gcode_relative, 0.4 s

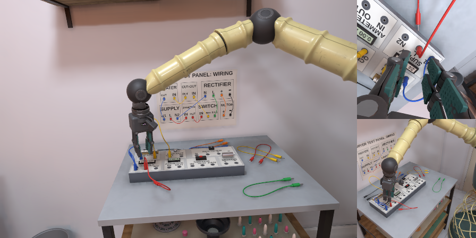R 847 112 131, 14 -5 -99, 37 93 0, 32. Camera 176 597 499, 66 -68 -30, -73 -68 -6

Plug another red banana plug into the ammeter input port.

G91 G1 X-36.3 Y4.3 Z9.4 A-2.9 B-7.4 C5.6 S32.4
